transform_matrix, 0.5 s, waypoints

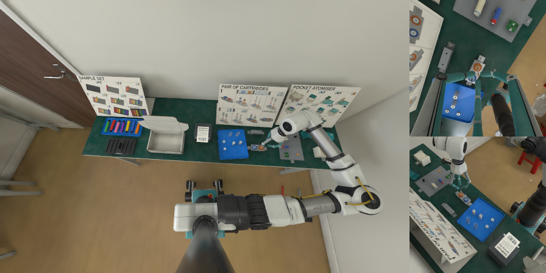R 412 -410 106, 0 0 -100, -99 15 0, 15, tips 0 -14 200, 12 7 199, -12 7 199. Base. Camera 151 -11 941, 36 0 -93, -2 -100 -1
matrix: -0.154 -0.988 -0.002 0.412 -0.988 0.154 -0.004 -0.410 0.005 0.002 -1.000 0.106; gripper: 0.015; thumb: 0.000 -0.014 0.200; index: 0.012 0.007 0.199; middle: -0.012 0.007 0.199
base: 0.000 0.000 0.000

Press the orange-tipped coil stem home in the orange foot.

matrix: -0.155 -0.988 0.003 0.411 -0.988 0.155 -0.003 -0.409 0.002 -0.003 -1.000 0.108; gripper: 0.008; thumb: 0.000 -0.008 0.200; index: 0.008 0.004 0.199; middle: -0.008 0.004 0.199
